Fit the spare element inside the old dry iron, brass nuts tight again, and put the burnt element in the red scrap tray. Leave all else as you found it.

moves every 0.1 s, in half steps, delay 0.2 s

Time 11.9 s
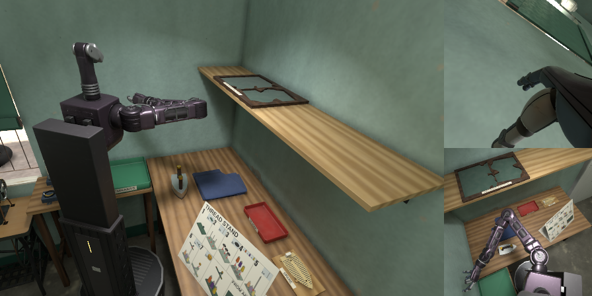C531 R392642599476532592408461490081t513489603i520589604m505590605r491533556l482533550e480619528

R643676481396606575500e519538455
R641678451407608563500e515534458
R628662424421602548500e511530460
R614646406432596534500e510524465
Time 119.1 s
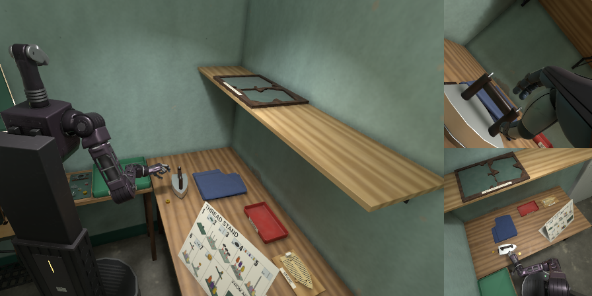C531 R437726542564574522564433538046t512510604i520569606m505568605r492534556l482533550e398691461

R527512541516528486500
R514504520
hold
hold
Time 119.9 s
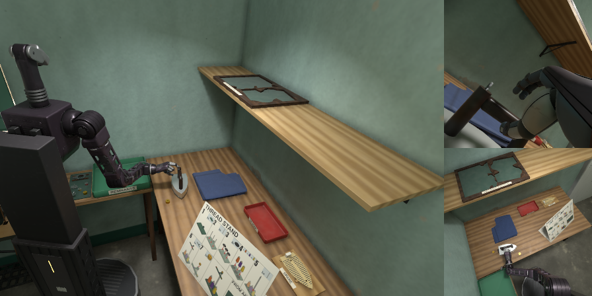C531 R445729552577562514561422511046t512510604i520569606m505568605r492534556l482533550e390692481

R525522503
R529526505
R527524505500502500500
R523520505
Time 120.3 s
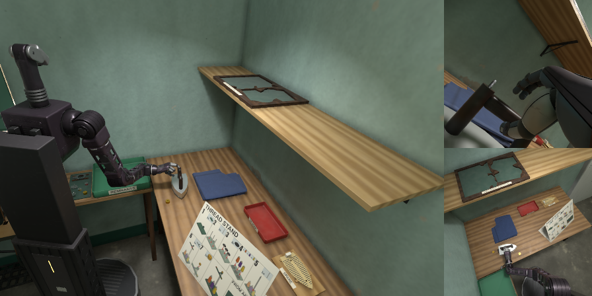C531 R449732552577562514561421511046t512510604i520569606m505568605r492534556l482533550e392691484

R519514504
R510508501
hold
R498500500
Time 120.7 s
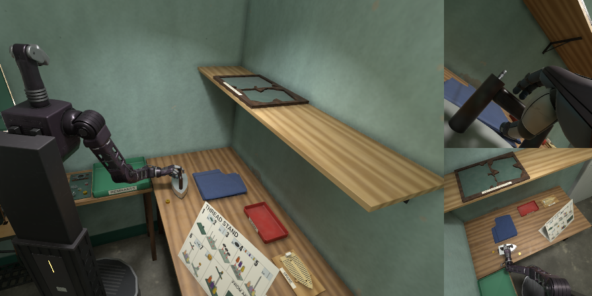C531 R453736553577562514561421511046t512510604i520569606m505568605r492534556l482533550e394689489

hold
hold
Rt502514501i498490500m498492501
Rt502518500i499494501
Rt502519500i499488499m498489498
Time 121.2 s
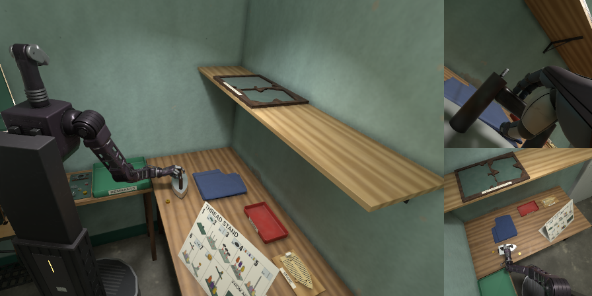C531 R453736553577562514561422511042t513512605i519567606m505567605r492534556l482533550e394689489

Rt502520497i500487497m500488496
Rt502522495i499487497m500488496
Rt502525492i499488497m500489497
Rt501525492i499487496m500489496
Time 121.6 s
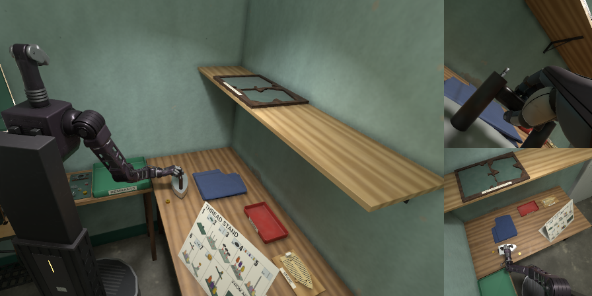C531 R453736553577562514561422511017t514527605i519556605m503556604r492534556l482533550e394689489

Rt501525491m501489495
Rt501525490
Rt500525490
Rt500525490
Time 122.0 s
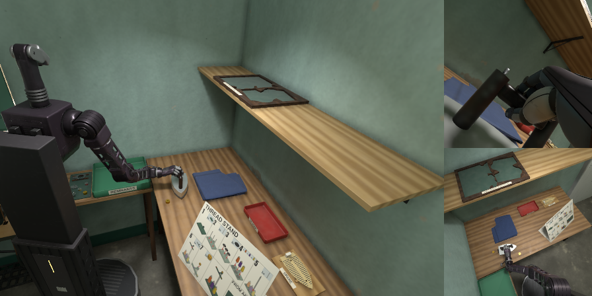C531 R454736553577562514561422511011t514531605i519556604m503554604r492534556l482533550e394689489

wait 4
R496496496
hold
hold
hold
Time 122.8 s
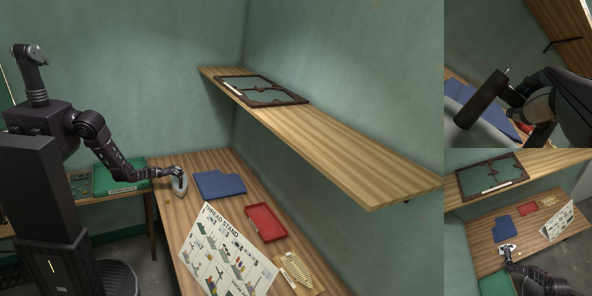C531 R453736553577562514561421511011t513532605i519556605m503554604r492534556l482533550e394689489

R496488496
R498478496
R498466498
R498458498
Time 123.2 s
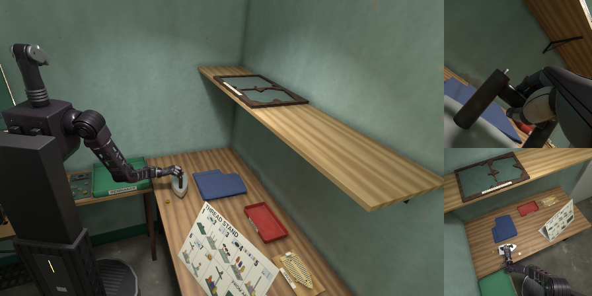C531 R453735553577562514561421511011t513532605i519556605m503554604r492534556l482533550e394690487

R496448498
R496438498
R496432498
R496432496
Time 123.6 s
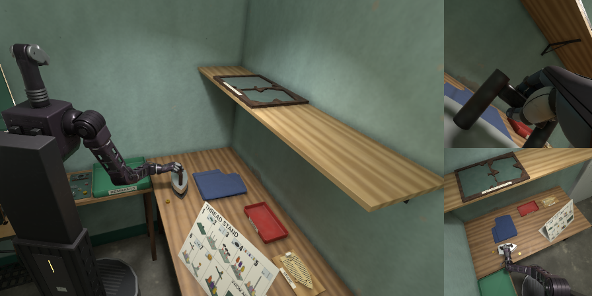C531 R453727553577562514561422511011t513532605i519556605m503554604r492534556l482533550e394691482

R496432498
R496434498e492504485
R498434500e483506490
R498438498e485504494
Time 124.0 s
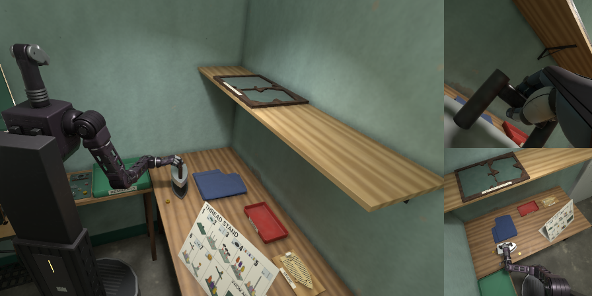C531 R453714553577562514561422511011t512532605i519556605m503554604r492534555l482533550e394692477

R498444498e494500497
R498456500
R498472500
Rt503524490
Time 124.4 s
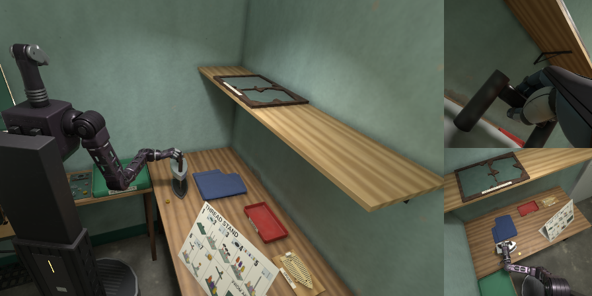C531 R453703553577562514561422511011t512532605i519556604m503554604r492534556l482533550e392692477

hold
hold
hold
hold
R498498500
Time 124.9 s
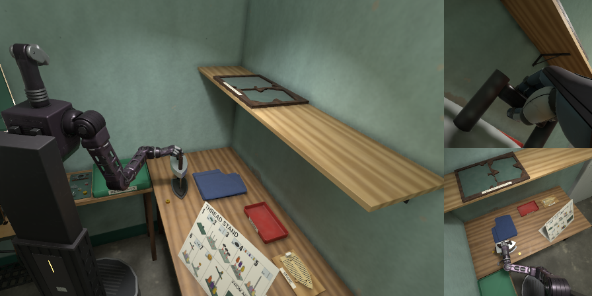C531 R453701553577562514561422511010t512532605i519556605m503554604r492534555l482533550e392692477

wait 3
R504498483
R516496462
R530494434502500498500
R540494415
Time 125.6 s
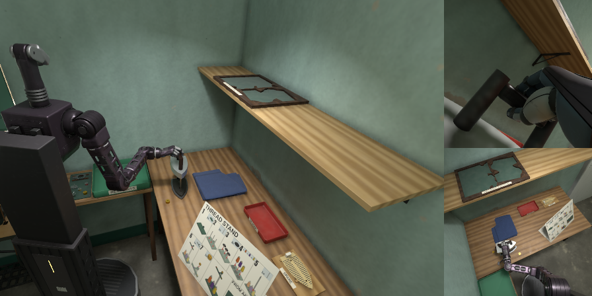C531 R455701550577562514561422511010t512532605i519556605m503554604r492534555l482533550e393692474

R547494402502500498500
R548494398502500498500
R549500400502500498500
R547512402502500498500e524474415
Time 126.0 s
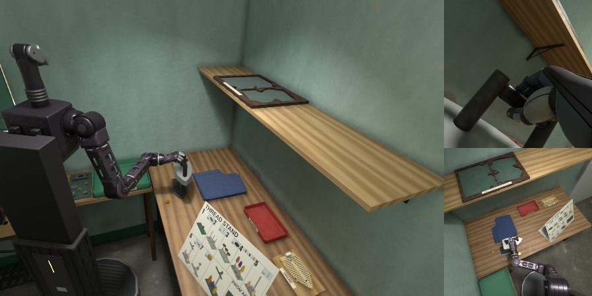C531 R464700532578561515560421510010t512532605i519556605m503554604r492534555l482533550e397690457

R542538412502500498500
R536566425
R527586440502500498500
R522596451
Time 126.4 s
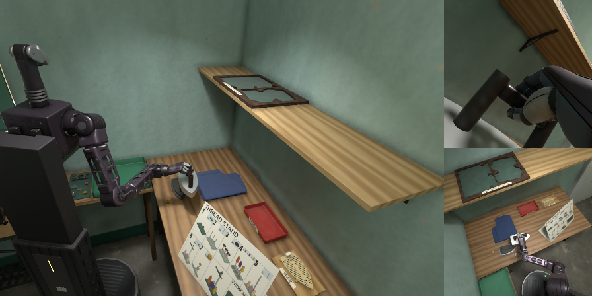C531 R473708514579560516559420510010t512532605i519556605m503554604r492534555l482533550e400686443

R519602455
R519598459
R514586468502500500500
R509570477
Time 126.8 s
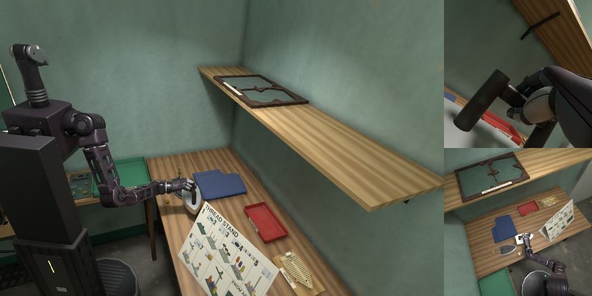C531 R478727505579559516558419509010t512532605i519556605m503554604r492534555l482533550e401686445

R503548490
R498532496
R496520500500502500500
R496514502
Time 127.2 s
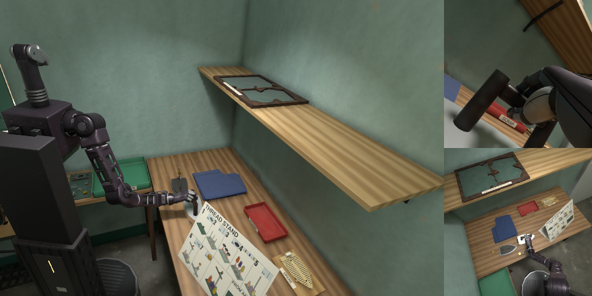C531 R480739502579558517558419508010t512532605i519556605m503554604r492534555l482533550e403687451

R498508500
R498502500
hold
hold
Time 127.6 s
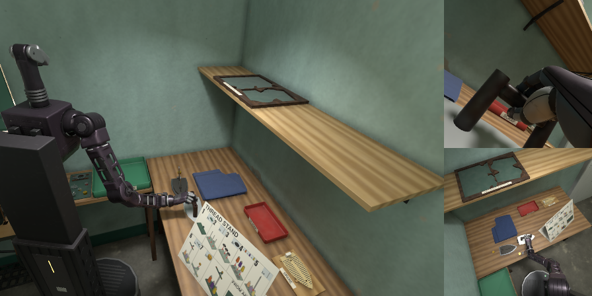C531 R480740502580558516558419508010t512533604i519556605m503555604r492534556l482533550e403688453

R498502500t501512496i499493499m500494498
Rt500499500i500499500m500499500
Rt500498500i500502500m500502500
Rt500496500i500503500m500504500
Rt500484500i500509500m500510500
R496500500t501477499i500517500m501518500
R486490500t500482500i500514500m501513500
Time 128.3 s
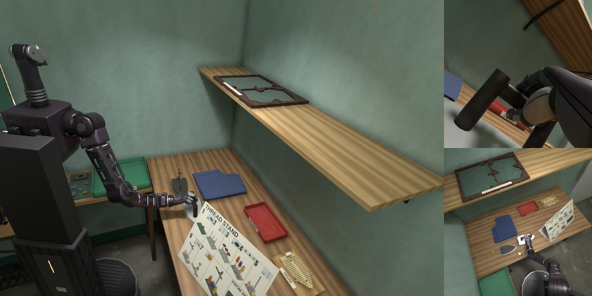C531 R480741502580558516558419508018t512529605i519561605m503559605r492534556l482533550e403688453

R474478499t500491500i501504500m502503500
R461464507497500506500t500498500i501495500
R454454523496498515500
R458450551493498529500e474498471
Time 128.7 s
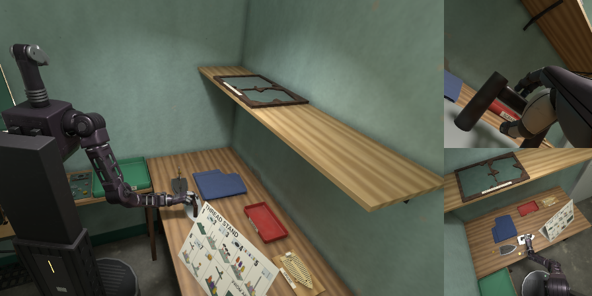C531 R477738502579559516558419508050t512510605i520573605m505571605r492534556l482533550e400688448

R463448575491498539500m500499500e485502496
R466446591489496546500e500506520
R467444595489496548500e517506538
R467446595488496548500
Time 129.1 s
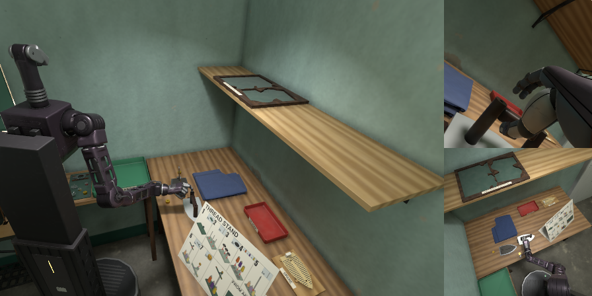C531 R468729512565575513574434512046t513510605i520569605m505569605r492534556l482533550e396688446

R465450595488494548500
R465462597488494550500e514512601
R465476597488494550500e486516624
R467500593487496546500e471510632
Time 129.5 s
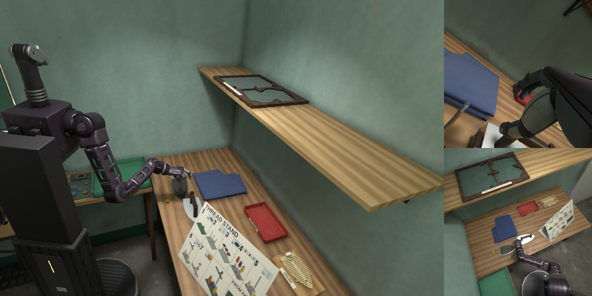C531 R461719530537592509591462519046t512510605i520569605m505569605r492534556l482533550e401690460

R467518582489496542500e480498617
R475522563492498531500
R483516542496498521500
R490508521497498510500
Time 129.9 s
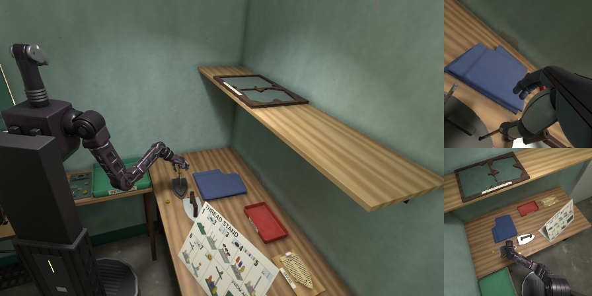C531 R454720547507600501597493523046t512510605i520569605m505569605r492534556l482533550e397690483

hold
R498500498
hold
hold
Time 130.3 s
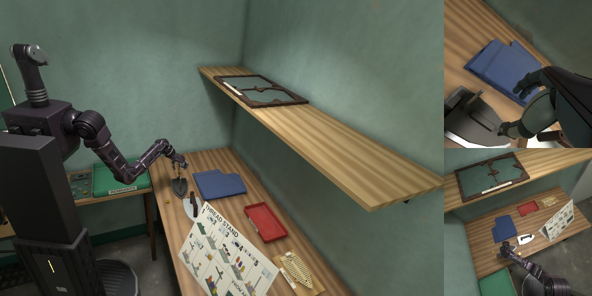C531 R452722551500600499597500524046t512510605i520569605m505569605r492534556l482533550e398689486

hold
R500516500t500505500i500495500m500495500
R500536500
R498556500i500495500m500495500
R498564498t500504500i500495500m500495500
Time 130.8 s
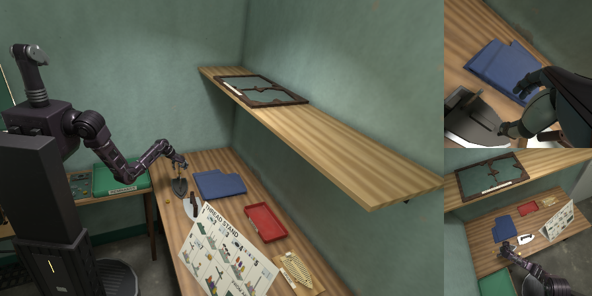C531 R453724551500600500597500524042t513512605i520566605m505566605r492534556l482533550e397689486

R498566498t500504500i500495500m500496500
R498566498t500504500
R498566500502502500500t500506499i499497499m500497499r500500499
R498562500t500500499i500499500m500500501r500501500
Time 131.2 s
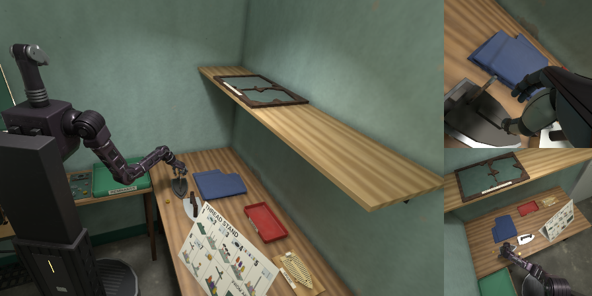C531 R453737551500600499597500524031t513517605i520560605m505560605r492534556l482533550e396690486

R498552500t500501500i500501500m500500501r500501500
R498538500t500499500m500501500r500500501
R498530500
R498524498
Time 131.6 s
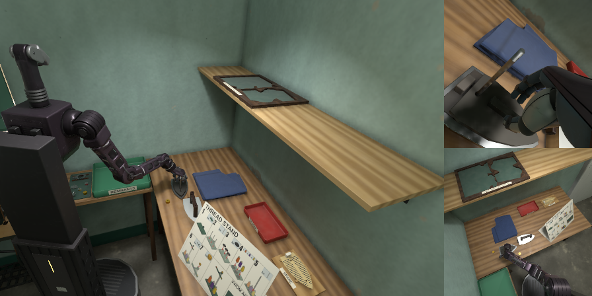C531 R453748551500600500597500523028t513519604i520559605m505560606r492534555l482533550e396689488

R498514498
hold
hold
hold
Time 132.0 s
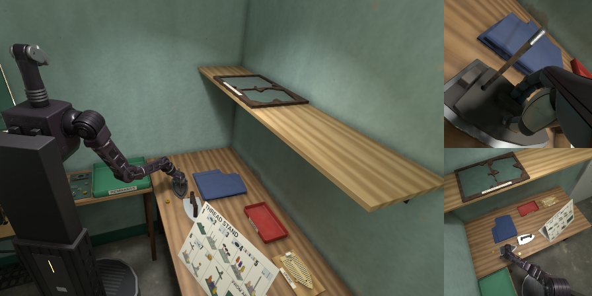C531 R453753551500600500597500523028t513519604i520560605m505560605r492534556l482533550e396689489

Rt501510501i498495501m498495501
Rt501512500i498491499m498491498
Rt501513499i499490498m498491497
Rt502515497i499490497m500490496
Rt502517495i499490496m500491495
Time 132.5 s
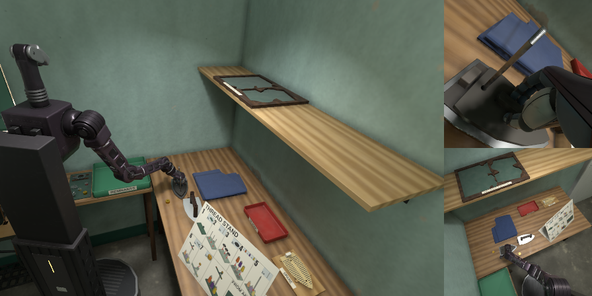C531 R453753551500600500597500523014t514528605i518554605m503554604r492534556l482533550e396689489

Rt502519494m501491495
Rt502520492i499490496m501491495
Rt501521492
hold
hold
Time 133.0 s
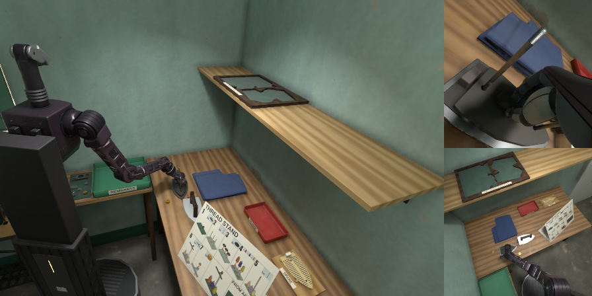C531 R453753551500600500597500523009t513531605i518552604m504552603r492534556l482533550e397689489

R498490500
R500480500
R500468500
R500454500
R498442500
